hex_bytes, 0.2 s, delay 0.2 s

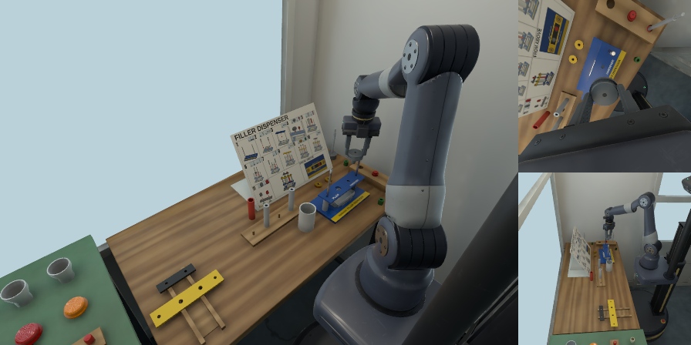R 314 547 808, 1 100 0, 99 -1 -15, 47. Base. Camera 778, -2 62 79, 100 3 0

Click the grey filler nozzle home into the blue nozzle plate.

79A7749A48008008009C4800800800
